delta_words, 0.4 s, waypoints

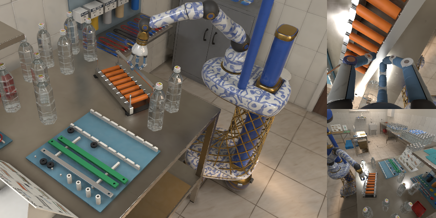R -55 1071 1548, -15 98 -10, 82 18 55, 12, tips 0 -22 146, 6 8 141, -6 8 141. Base. Camera 1200, 6 66 75, 100 -9 0

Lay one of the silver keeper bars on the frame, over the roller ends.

R down 4 tipaway 0 close 12t500522488i487488490m513488489 B500500500
